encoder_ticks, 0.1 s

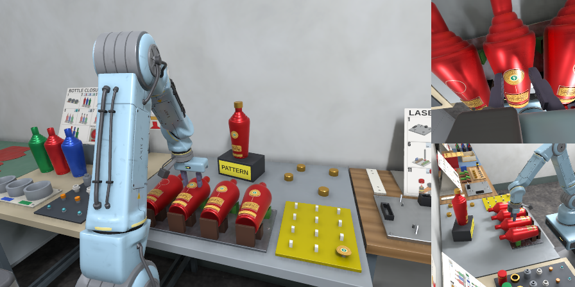R joints -3 18 8 117 -18 47 4, 490 71 99, 9 0 -100, -3 -100 0, 39. Torso joints 375. Base. Camera -189 -294 500, 88 33 -34, 32 -94 -8
2013,2256,2141,3378,1845,2578,2099,39,375,0,0,2048

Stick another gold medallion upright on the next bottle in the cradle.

2013,2255,2142,3378,1846,2579,2098,46,375,0,0,2048
